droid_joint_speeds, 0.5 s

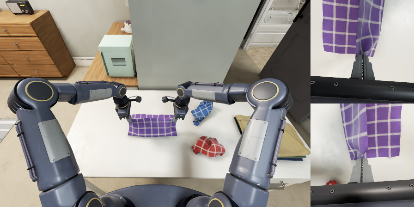R joints 13 55 30 87 -44 58 -53, 516 -112 904, -7 14 -99, 100 0 -7, 1. L joints 14 52 26 87 -39 56 -60, 516 148 904, -7 -14 -99, -100 0 7, 1. Torso joints 567. Base. Head 0 49. Camera 52 0 1578, 66 0 -75, 0 -100 0

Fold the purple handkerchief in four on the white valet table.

[-0.05, 0.27, -0.02, -0.45, 0.06, 0.22, -0.17, 1.00, -0.04, 0.28, -0.02, -0.44, 0.04, 0.23, -0.15, 0.99, 0.000, 0.000, 0.000, 0.000, 0.00, 0.00]
